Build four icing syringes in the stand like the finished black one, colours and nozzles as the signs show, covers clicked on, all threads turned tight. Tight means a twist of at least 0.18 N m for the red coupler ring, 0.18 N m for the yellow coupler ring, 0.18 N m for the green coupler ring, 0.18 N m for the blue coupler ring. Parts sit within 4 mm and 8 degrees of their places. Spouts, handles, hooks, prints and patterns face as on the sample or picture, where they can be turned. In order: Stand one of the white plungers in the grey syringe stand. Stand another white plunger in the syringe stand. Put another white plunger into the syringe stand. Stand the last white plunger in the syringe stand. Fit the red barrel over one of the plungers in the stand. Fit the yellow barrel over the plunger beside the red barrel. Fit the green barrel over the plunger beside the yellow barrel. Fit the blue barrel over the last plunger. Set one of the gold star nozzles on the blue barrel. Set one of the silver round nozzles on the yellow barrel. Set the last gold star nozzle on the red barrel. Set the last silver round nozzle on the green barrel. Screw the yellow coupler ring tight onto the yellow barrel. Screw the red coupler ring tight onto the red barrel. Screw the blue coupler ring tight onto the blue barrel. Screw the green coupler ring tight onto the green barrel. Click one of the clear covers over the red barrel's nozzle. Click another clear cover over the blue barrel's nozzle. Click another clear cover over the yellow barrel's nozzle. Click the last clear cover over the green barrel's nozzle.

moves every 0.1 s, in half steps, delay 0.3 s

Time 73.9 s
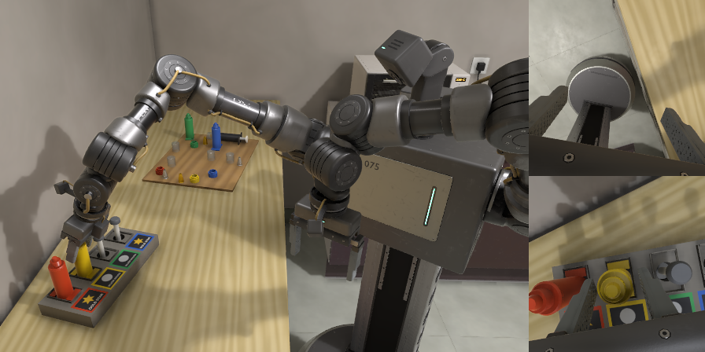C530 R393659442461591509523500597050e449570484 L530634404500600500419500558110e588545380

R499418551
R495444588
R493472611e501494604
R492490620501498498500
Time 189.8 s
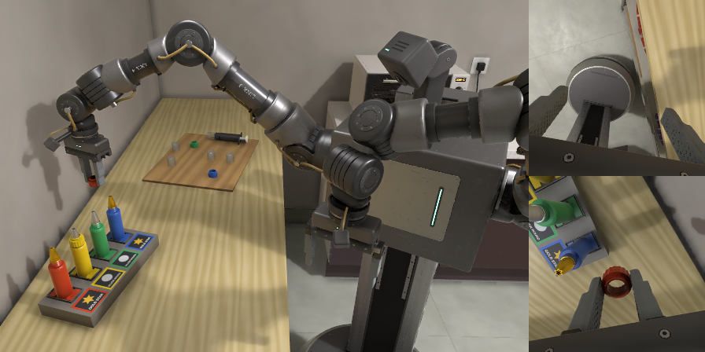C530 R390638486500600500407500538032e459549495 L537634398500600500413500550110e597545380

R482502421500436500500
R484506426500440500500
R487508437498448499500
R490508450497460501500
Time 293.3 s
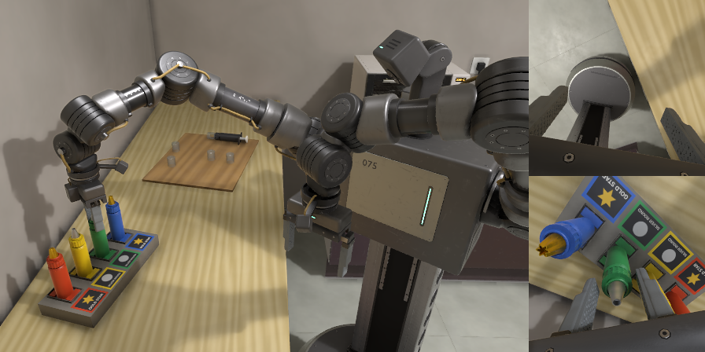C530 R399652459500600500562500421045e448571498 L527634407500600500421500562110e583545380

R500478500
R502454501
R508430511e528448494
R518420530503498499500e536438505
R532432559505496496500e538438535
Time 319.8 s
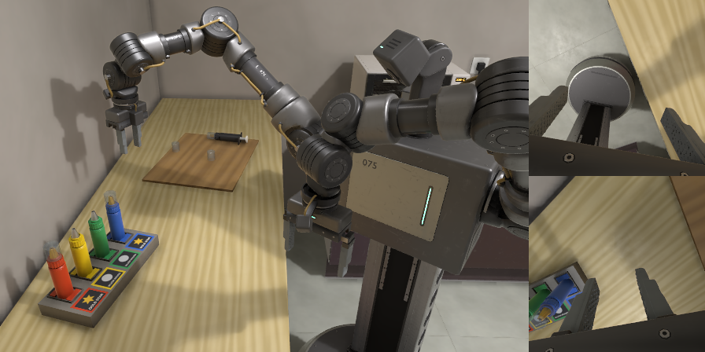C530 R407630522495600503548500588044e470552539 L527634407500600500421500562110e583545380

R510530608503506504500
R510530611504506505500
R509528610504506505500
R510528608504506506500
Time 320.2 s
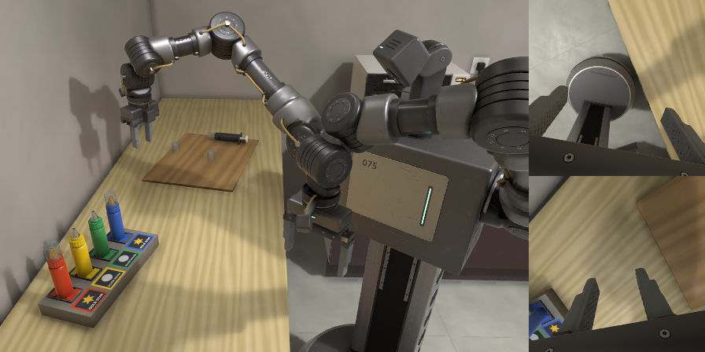C530 R409637545492600505551500586044e475557552 L527634407500600500421500562110e583545380

R510530611504506505500
R510530611504506505500
R509530610503506504500
R507530609503506504500
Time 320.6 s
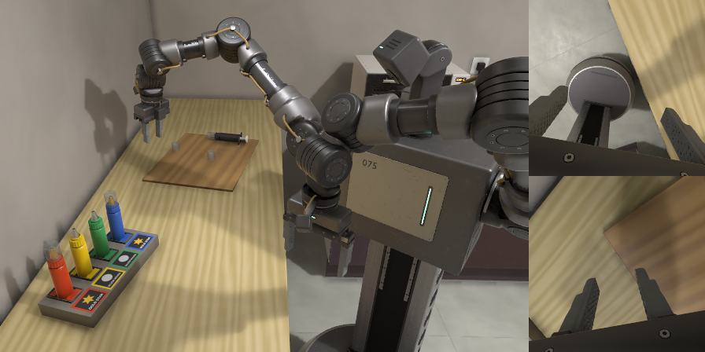C530 R411643568489599507554500584044e480562562 L527634407500600500421500562110e583545380

R509530610504506505500
R509530610504506505500
R509528610504506505500
R509528610504506505500
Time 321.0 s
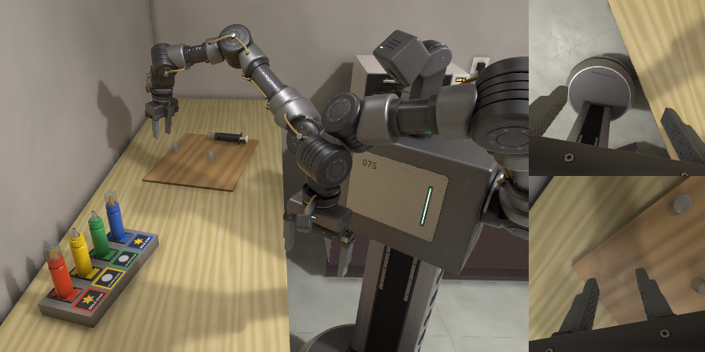C530 R413650591487599509558500582044e482567568 L527634407500600500421500562110e583545380

R508532603504506505500
R509538592504504505500
R505548561
R501552530502502501500
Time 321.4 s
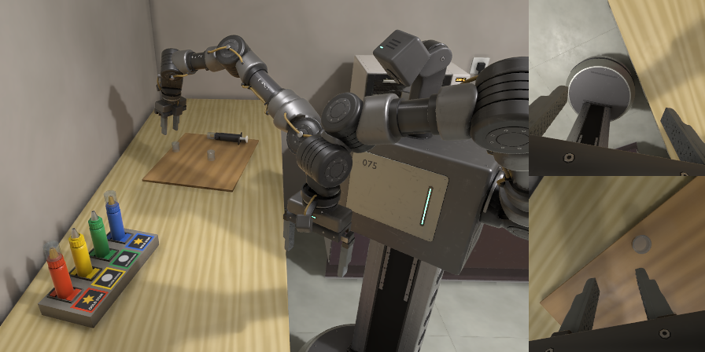C530 R415656614484598512561500579044e481576572 L527634407500600500421500562110e583545380

R500542509
R500524500
R501510498
hold
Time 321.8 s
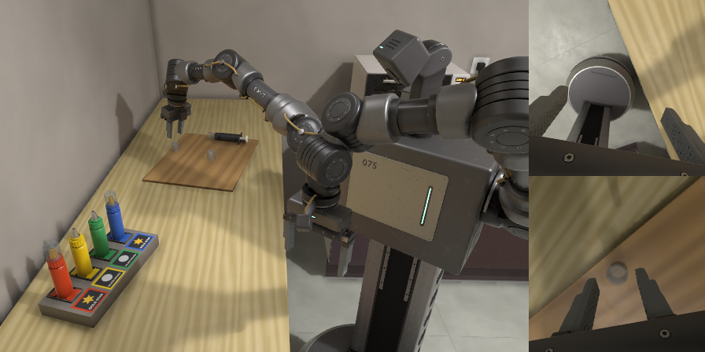C530 R416666625483598513563500578044e477586574 L527634407500600500421500562110e583545380

hold
hold
R498510499
R497522496
R499526497
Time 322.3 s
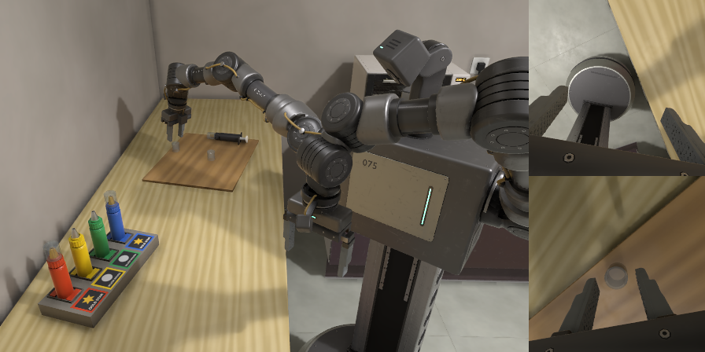C530 R416669625483598514563500578044e477588575 L527634407500600500421500562110e583545380

R501524498
R500524500
R500528500
R500524500
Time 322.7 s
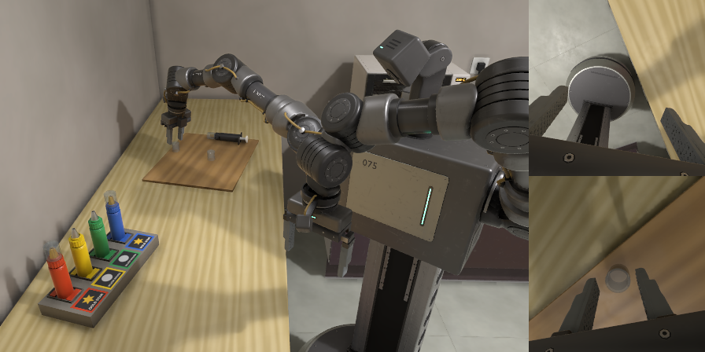C530 R415672625483598514563500578044e477590575 L527634407500600500421500562110e583545380

R500516500
hold
hold
R503498499
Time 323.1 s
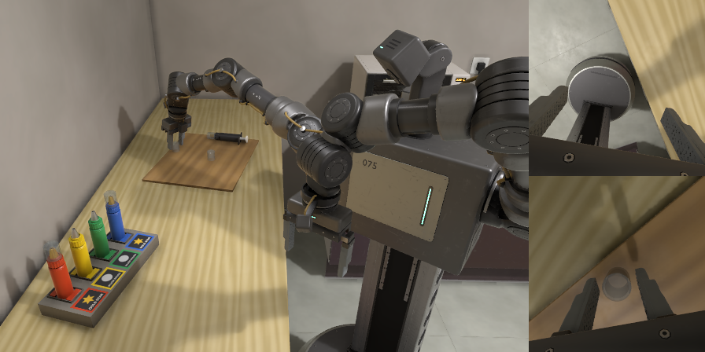C530 R415678625483598514563500578044e477594576 L527634407500600500421500562110e583545380

R503500499500500500460
R500500500500500500460
R500500500500500500460
R500500500500500500470
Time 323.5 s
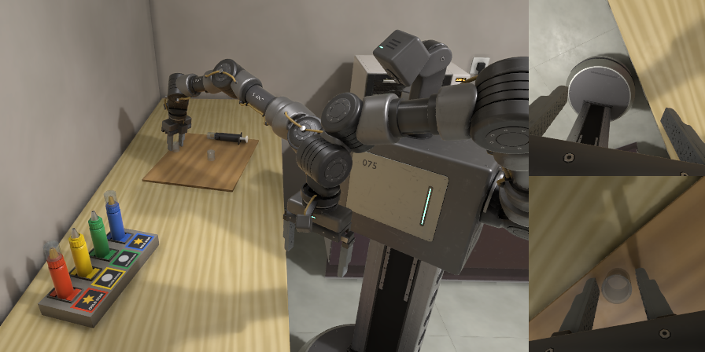C530 R415678625483598514563500578044e477594576 L527634407500600500421500562110e583545380

hold
hold
hold
hold
hold
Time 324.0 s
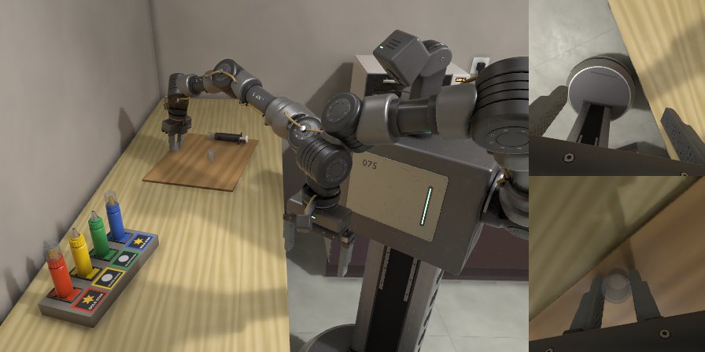C530 R415679625483598514563500578029e477594576 L527634407500600500421500562110e583545380

hold
R499484484500498500500
R498468465500496500500
R494458436500492500500
R489458411499488502500
R488460397499486502500
R488462393498486499500
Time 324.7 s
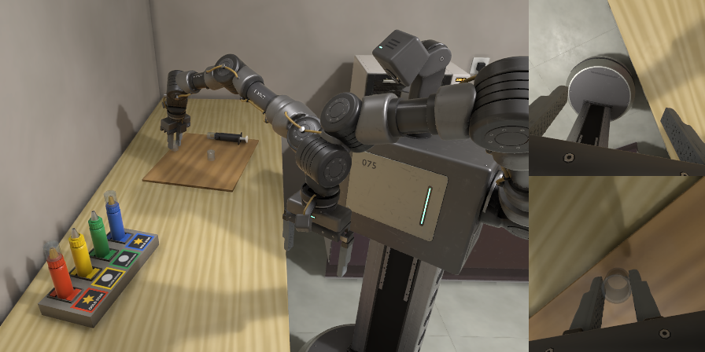C530 R415675620483598514561500579029e478590576 L527634407500600500421500562110e583545380

R487464390498488499500e509466491
R485464389498488499500e503474490
R486462392500486500500
R487462390500486500500
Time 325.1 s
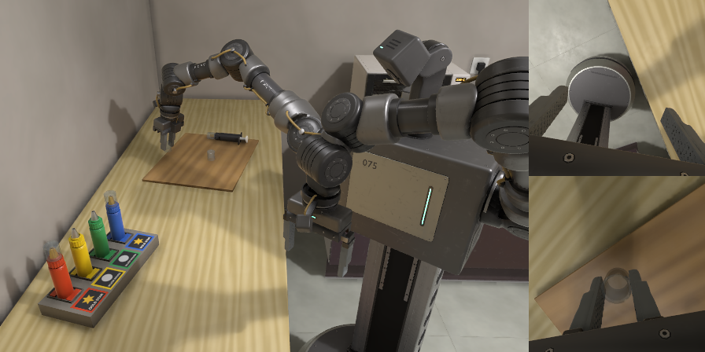C530 R412666599481598512553500585029e483580575 L527634407500600500421500562110e583545381

R489462391498486499500
R487462390498486499500
R486464392500486500500
R486464392500486500500
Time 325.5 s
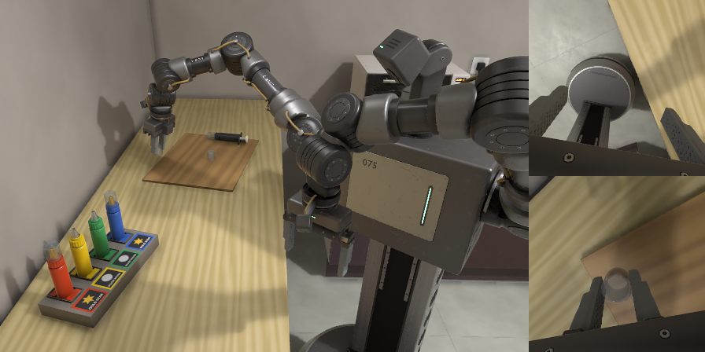C530 R409659576480597510545500589029e483574573 L527634407500600500421500562110e583545380

R488462393498486499500
R487462390498486499500
R487464390500488500500
R487464390500488500500e472470445
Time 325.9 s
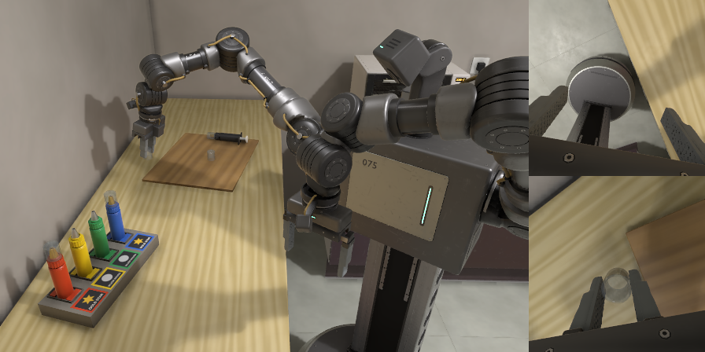C530 R406651554479597508536499593029e479569567 L527634407500600500421500562110e583545380

R489462391498486499500e477458434
R489462391497486501500e478458430
R487460390497486501500
R486462392500486500500
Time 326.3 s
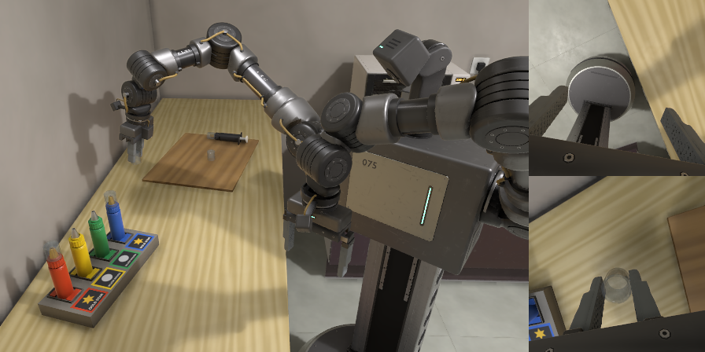C530 R404643531479598507527499596029e472564557 L527634407500600500421500562110e583545380

R486462392500486500500
R485462389499486502500e478480424
R487466390497486501500
R488472388498486499500
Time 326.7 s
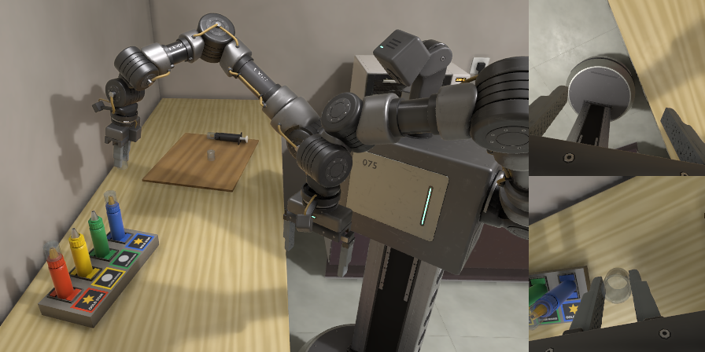C530 R401635508479598505517499598029e468556541 L527634407500600500421500562110e583545380

R488484388500486500500
R487496385500486500500
R485504384499486502500e477510414
R484510386497486501500e472524418
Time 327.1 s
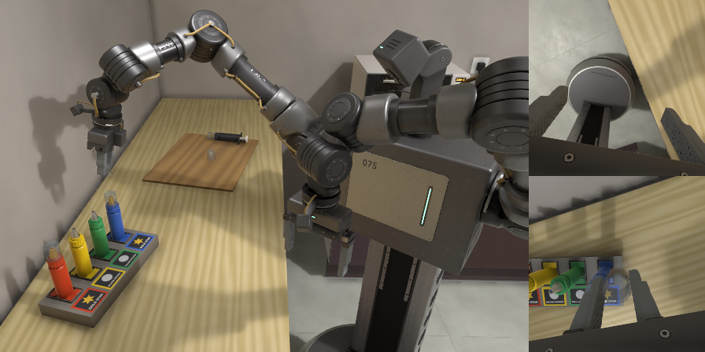C530 R399629485478598502507499600029e464552524 L527634407500600500421500562110e583545381

R486518392497486501500e470534422
R487524399500486500500e475536422
R490522414500490500500e485530429
R492518433500492500500
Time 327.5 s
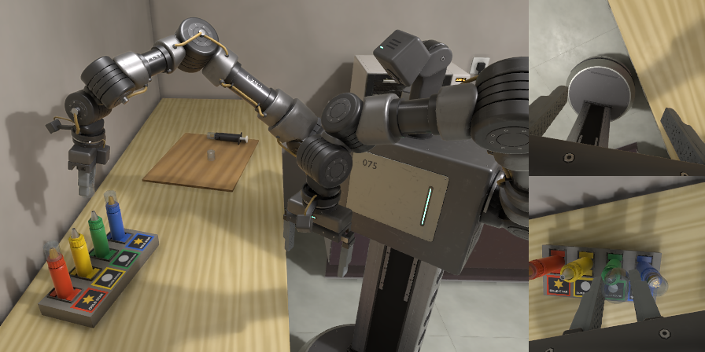C530 R396630461478598500497500600029e459553504 L527634407500600500421500562110e583545380

R496510455499494502500
R498504477
R500502491
R499500497498500499500
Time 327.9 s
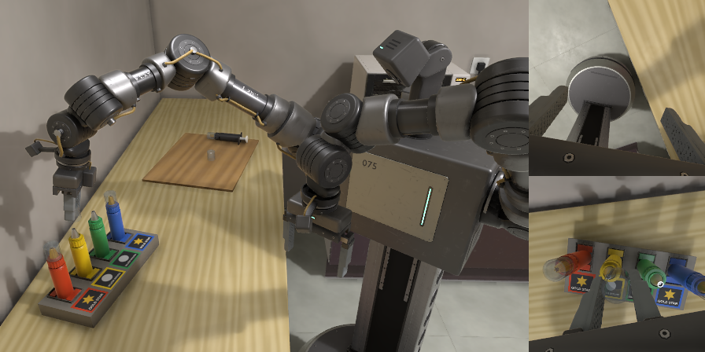C530 R394635444478598499490499599029e456560489 L527634407500600500421500562110e583545381

hold
hold
R502500501
R502502501
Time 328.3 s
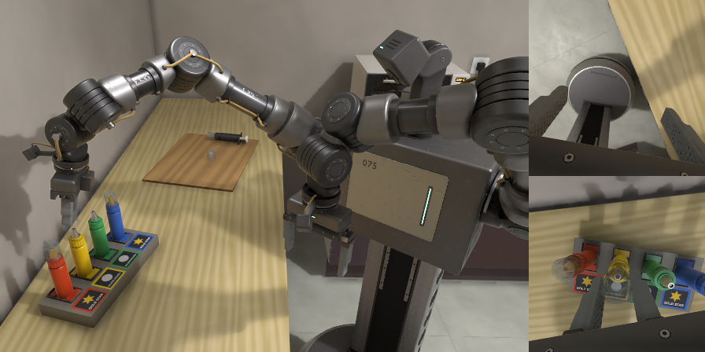C530 R393635442478598498489500599029e456560486 L527634407500600500421500562110e583545381

R502508501
R502516501
R500524500
R500528500
R501532498
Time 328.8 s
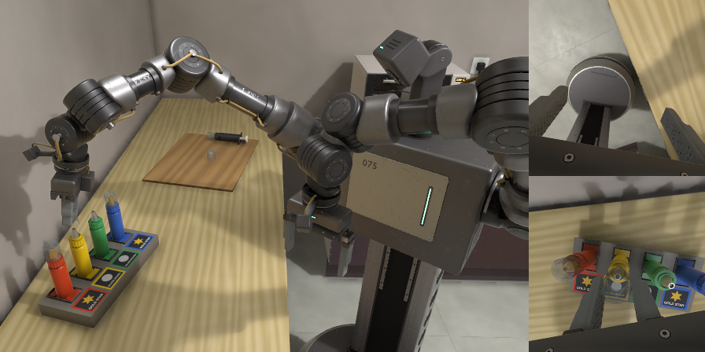C530 R394636442478598498489500599029e455561487 L527634407500600500421500562110e583545380

R500532500
R500528500
R502518501
R502512501
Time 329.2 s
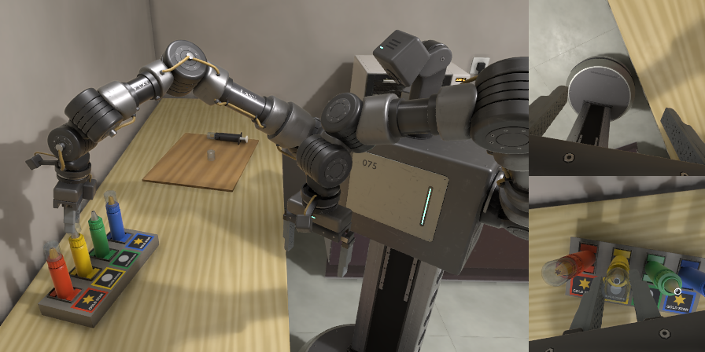C530 R394642442478598498489500599029e454563487 L527634407500600500421500562110e583545380

hold
hold
R500500500500500500500
hold
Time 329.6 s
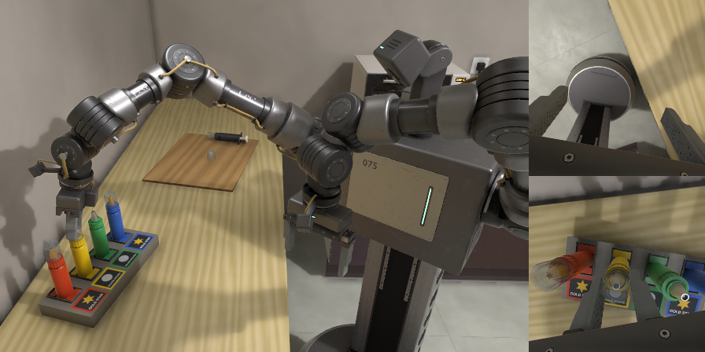C530 R394645442478597497489500599029e453565488 L527634407500600500421500562110e583545380

hold
hold
R500500500500500500515
hold
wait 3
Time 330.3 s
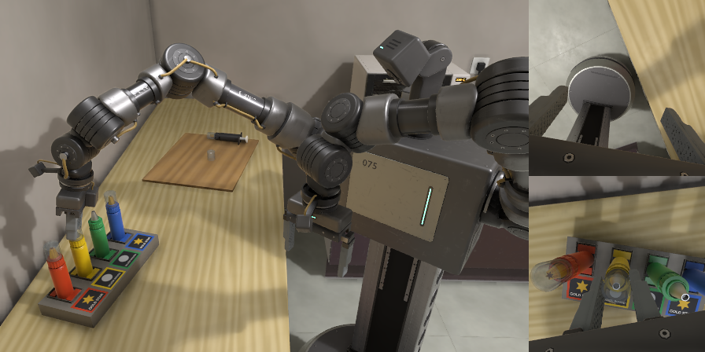C530 R394645442478597498489500599033e453565488 L527634407500600500421500562110e583545380

hold
R500478500
R500454500
R502424501
R504408509501502498500e523468490
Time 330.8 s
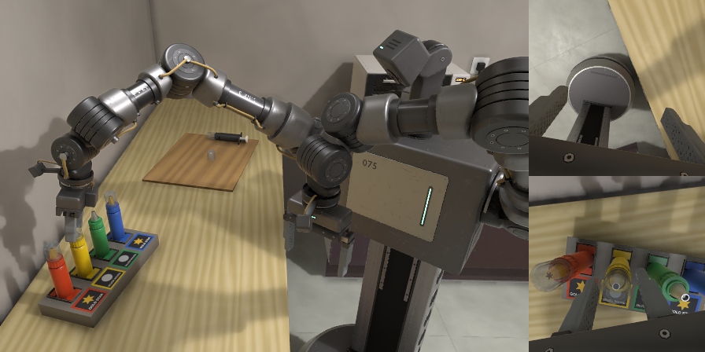C530 R394645442478597498489500599044e453565488 L527634407500600500421500562110e583545380

R515414537501512498500e520468522
R526438572500522500500
R532462600500530500500
R537478611500534500500e518474597
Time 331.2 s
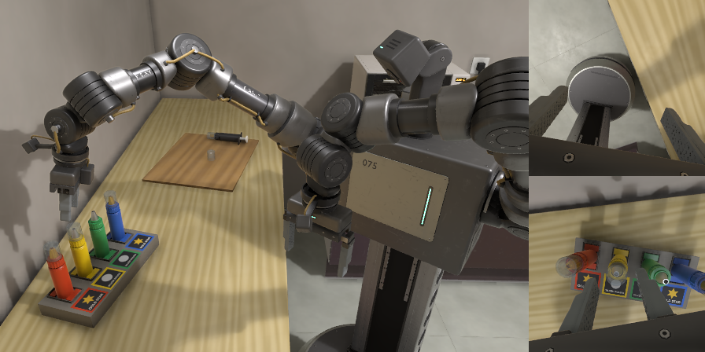C530 R394629443478598498491500600044e457559487 L527634407500600500421500562110e583545380

R540490610501536498500e526474594
R541498609503536499500e533472589
R541500609503536499500e535476585
R541502613500536500500e540480584
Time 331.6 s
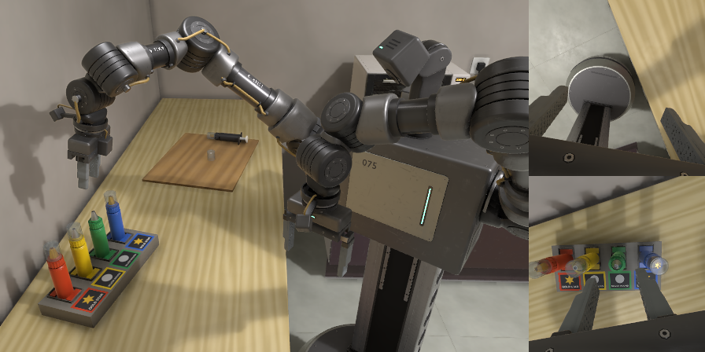C530 R401622464478597502512501599044e460553503 L527634407500600500421500562110e583545380

R539508612500536500500e538490583
R540516610501534498500e537494577
R539524608501534498500e533500576
R538530605501534498500e537500568
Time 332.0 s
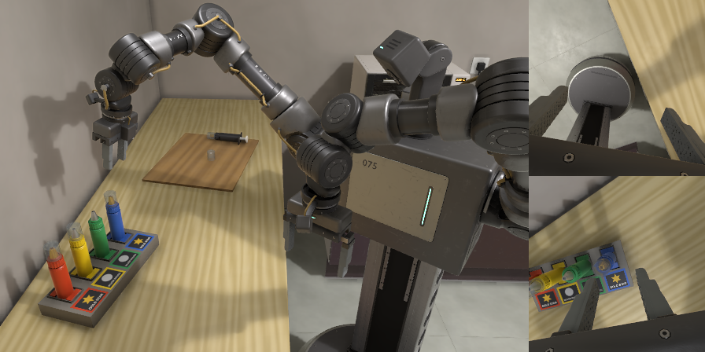C530 R409622486479597508537501593044e467548522 L527634407500600500421500562110e583545380

R540534606503534499500e536508570
R540534606502534501500e540506563
R538532605500534500500e542506558
R538532605500534500500e540510559
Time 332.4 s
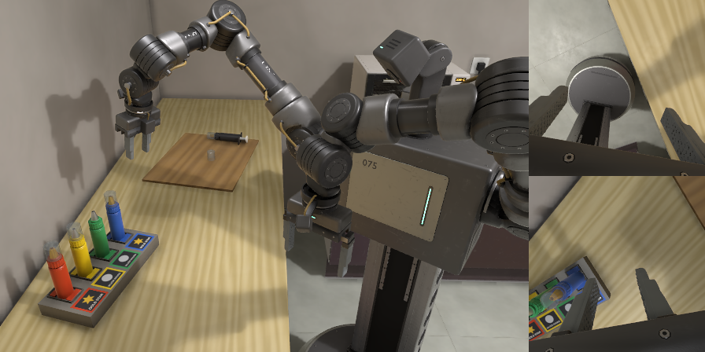C530 R417627509482598513559500581044e474548538 L527634407500600500421500562110e583545380

R538532605501534498500
R539532603501532498500
R538534605503534499500
R540534606502534501500
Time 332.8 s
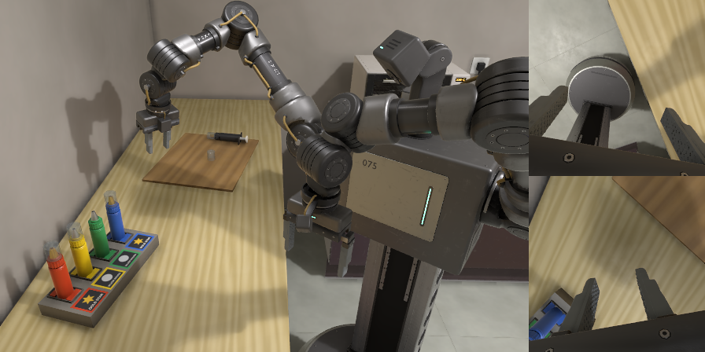C530 R425635531486598516577501564044e483550552 L527634407500600500421500562110e583545380

R538532605502534501500
R538532605500534500500
R539532603500534500500
R539532603501532498500
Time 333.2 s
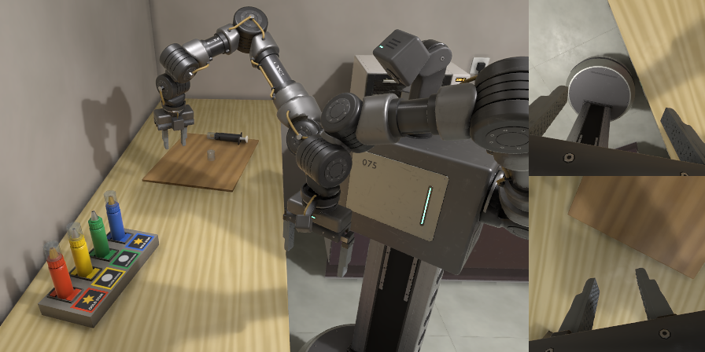C530 R433642553490598519590500544044e491555564 L527634407500600500421500562110e583545380

R539530603503532499500
R539532603502534501500
R539532603502534501500
R537534602500534500500
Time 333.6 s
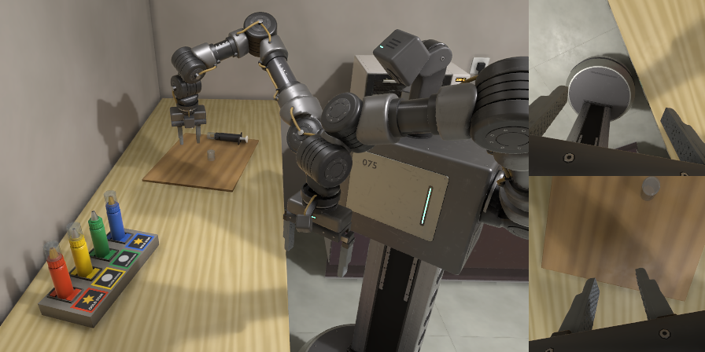C530 R441649575496598521598500521044e499560573 L527634407500600500421500562110e583545380

R536536600500532500500
R531540588502528501500
R522548558503518499500
R509552527503508499500
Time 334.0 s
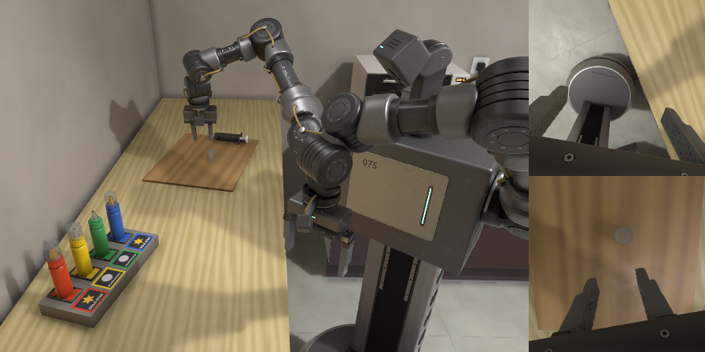C530 R449656596501598521600500496044e505565579 L527634407500600500421500562110e583545380

R502542505
R500526500
R501510498500500500500
hold
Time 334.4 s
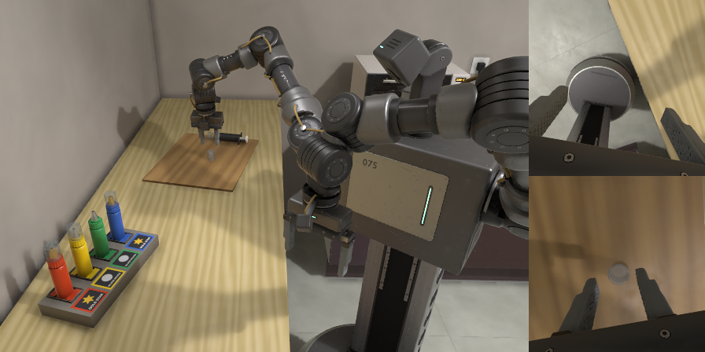C530 R453666607503598522599500485044e505571583 L527634407500600500421500562110e583545380

hold
hold
R500520500
R500540500
R500546500
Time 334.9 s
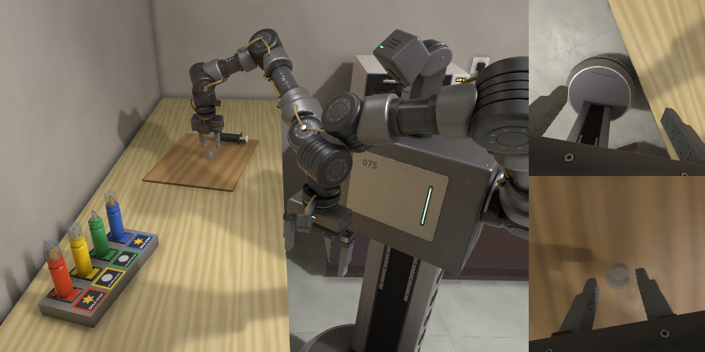C530 R453668607503598522599500485044e505573583 L527634407500600500421500562110e583545380

R500536500
R500524500
R501514498
hold
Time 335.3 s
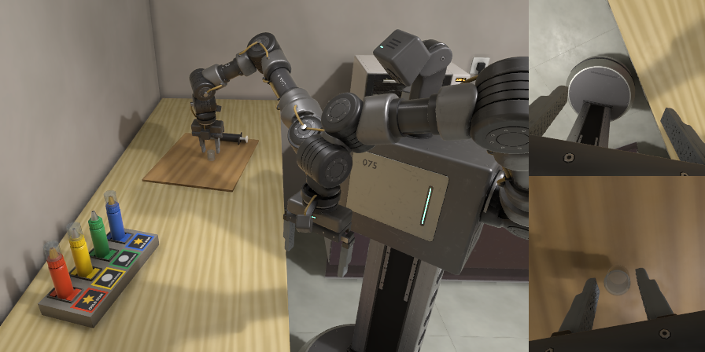C530 R453675607503598522599500485044e503577585 L527634407500600500421500562110e583545380

hold
hold
R500500500499500502460
R500500500500500500460
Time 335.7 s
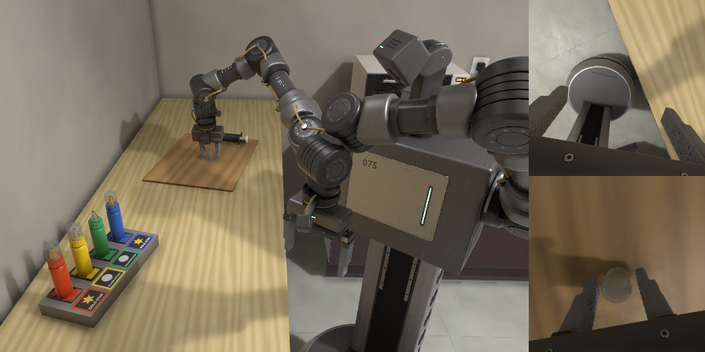C530 R453679607504598522599500485044e502579585 L527634407500600500421500562110e583545380

R502498501500500500460
R500498500500500500460
R500500500500500500470
hold
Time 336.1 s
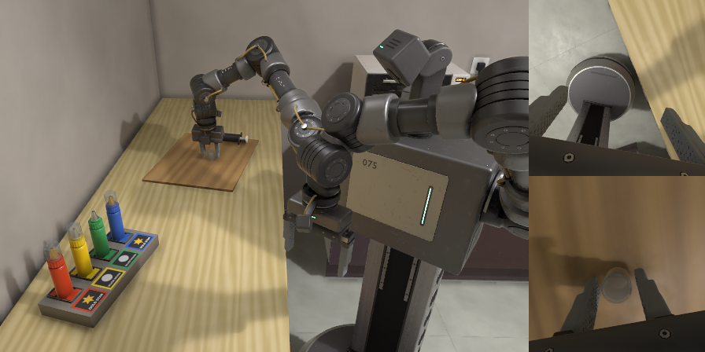C530 R453679607503598522599500485035e503579585 L527634407500600500421500562110e583545380

hold
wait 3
R496484487500496500500
R490468468500492500500
R479458440500486500500
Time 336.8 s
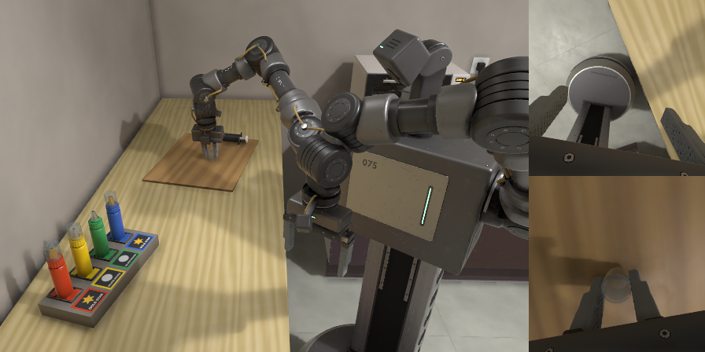C530 R453679607503598522599500485029e503579585 L527634407500600500421500562110e583545380

R472458418500480500500
R465460406500476500500e481478481
R464462400500474500500e474484480
R464462400498474499500
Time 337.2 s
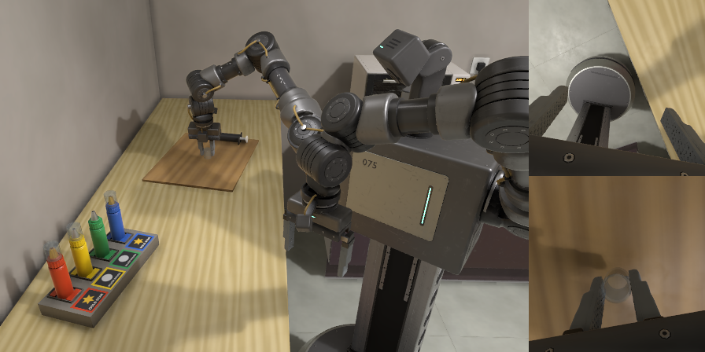C530 R449672598501598522600500493029e502575584 L527634407500600500421500562110e583545380

R463460402498474499500e464470466
R464460400500474500500e459462457
R463462398500474500500e458468456
R463460398500476500500e459464449
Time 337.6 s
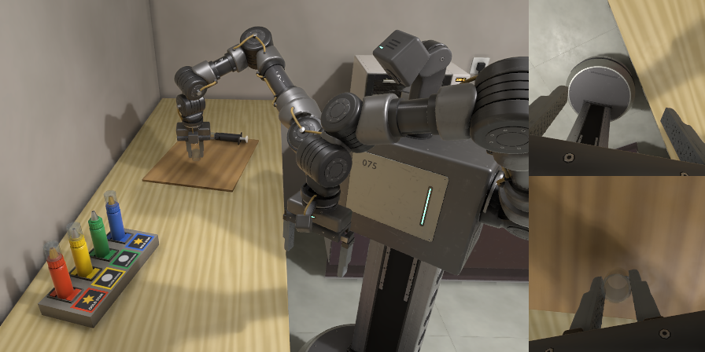C530 R442664578497598522599500511029e497571579 L527634407500600500421500562110e583545381

R462460399498476499500e459460443
R464462400498474499500e460468446
R464462400497474501500e460478450
R463460398499474502500
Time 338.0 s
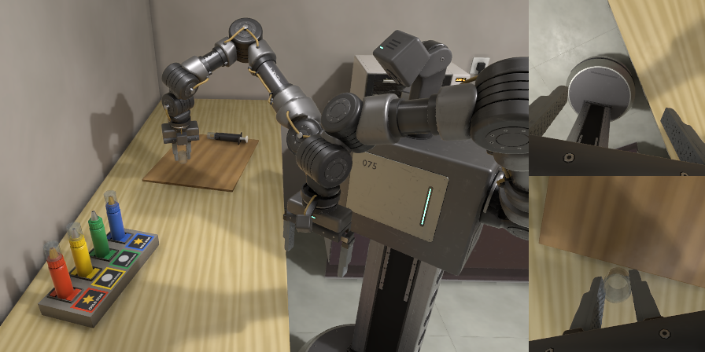C530 R434656557494597522596500529029e488563569 L527634407500600500421500562110e583545381

R462460399500474500500
R464462400500474500500
R462460399497474501500
R463458398497474501500
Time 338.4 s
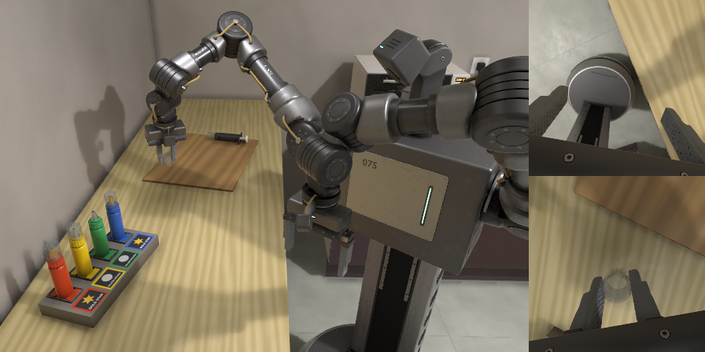C530 R426647536490597520589500546029e480557558 L527634407500600500421500562110e583545380

R464458399500474500500
R463460398500474500500
R462462399500474500500
R462462399499474502500
